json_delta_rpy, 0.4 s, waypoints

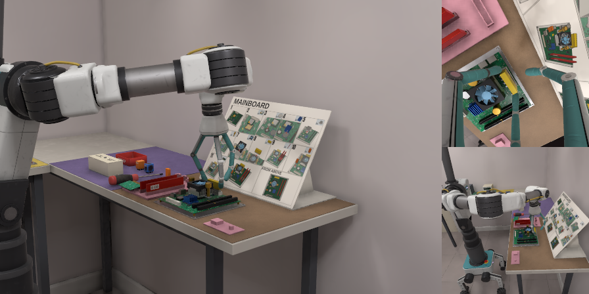R 592 -172 51, 10 -1 -99, 46 -89 5, 59, tips 0 -38 199, 25 15 198, -34 20 199. Base. Camera -540 -1380 510, 67 71 -21, 73 -69 0

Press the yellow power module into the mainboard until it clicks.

{"arm": {"position": {"x": 0.3, "y": -0.3, "z": 1.7}, "grip": 0.39, "thumb": {"thumb_x": 0.0, "thumb_y": -2.0, "thumb_z": 0.0}, "index": {"index_x": 8.2, "index_y": 4.9, "index_z": 0.8}, "middle": {"middle_x": -1.8, "middle_y": 0.5, "middle_z": 0.0}}, "base": {"forward": 0.2, "left": 0.0, "turn_left": 0.0}}
